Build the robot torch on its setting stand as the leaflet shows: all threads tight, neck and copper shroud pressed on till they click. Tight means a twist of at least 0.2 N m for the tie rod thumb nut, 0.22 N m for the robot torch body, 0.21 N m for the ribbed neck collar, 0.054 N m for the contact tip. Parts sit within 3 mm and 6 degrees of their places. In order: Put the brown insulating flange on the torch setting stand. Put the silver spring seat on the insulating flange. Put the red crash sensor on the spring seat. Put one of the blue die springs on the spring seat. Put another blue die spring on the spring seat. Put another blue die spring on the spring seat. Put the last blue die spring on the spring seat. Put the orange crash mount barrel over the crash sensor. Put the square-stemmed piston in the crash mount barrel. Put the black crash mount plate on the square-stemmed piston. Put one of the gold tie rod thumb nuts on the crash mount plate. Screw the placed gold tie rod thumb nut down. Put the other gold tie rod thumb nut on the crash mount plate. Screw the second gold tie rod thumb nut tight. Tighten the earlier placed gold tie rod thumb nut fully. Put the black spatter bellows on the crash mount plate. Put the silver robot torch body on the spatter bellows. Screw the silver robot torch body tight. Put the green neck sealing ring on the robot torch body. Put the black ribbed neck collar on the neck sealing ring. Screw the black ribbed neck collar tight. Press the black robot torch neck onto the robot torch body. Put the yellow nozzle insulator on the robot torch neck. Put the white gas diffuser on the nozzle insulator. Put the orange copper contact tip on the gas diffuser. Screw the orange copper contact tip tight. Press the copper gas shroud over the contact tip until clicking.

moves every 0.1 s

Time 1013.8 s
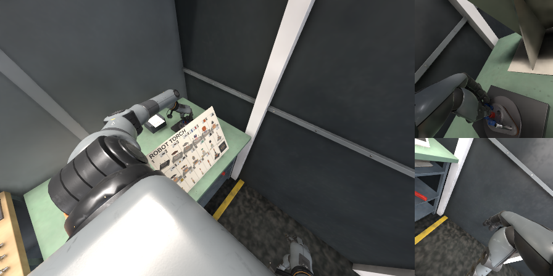C551 R577677244500600500564500577096t517487622i529606623m506607625r482607621e521603151 L466664421499599514405504468005t517463624i525440625m506443625r487459560e431583328 E540552

L501487500t500499500m500499500
L500488500t500499500
Lm500499500
Lm500499500
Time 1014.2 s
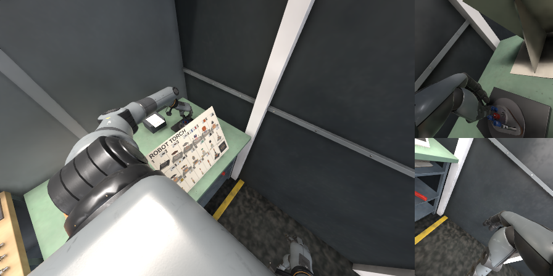C551 R577677244500600500564500577096t517487622i529606623m506607625r482607621e521603151 L466660421499599514405504468005t517463624i525440625m506442625r487459560e428581328 E540552

L501500500m500499500
Lm500499500
Lm500499500
hold
Lt500505500i500498500m500498500r500500506
